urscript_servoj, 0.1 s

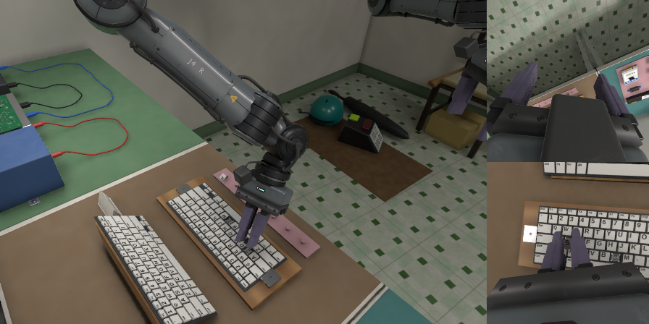R joints 5 47 -62 91 -12 -76 -32, 290 -384 40, 15 -53 -83, -96 -27 0, 15. L joints 14 -8 -29 91 19 -104 63, 462 9 248, 1 -10 -100, 77 -63 7, 94. Torso joints 674. Base. Camera 595 -657 569, -59 50 -63, 63 77 2
servoj([0.0905, 0.8199, -1.0742, 1.5838, -0.2024, -1.3178, -0.5626]) # right
rq_move(214) # right
servoj([0.2364, -0.1364, -0.5138, 1.5869, 0.3304, -1.8157, 1.0960]) # left
rq_move(0) # left
set_torso([0.674])
set_base([0.000, 0.000, 0.0000])

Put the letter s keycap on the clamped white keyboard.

servoj([0.0493, 0.7392, -0.9526, 1.5206, -0.2256, -1.3952, -0.5261]) # right
rq_move(224) # right
set_base([0.000, 0.000, -0.0001])
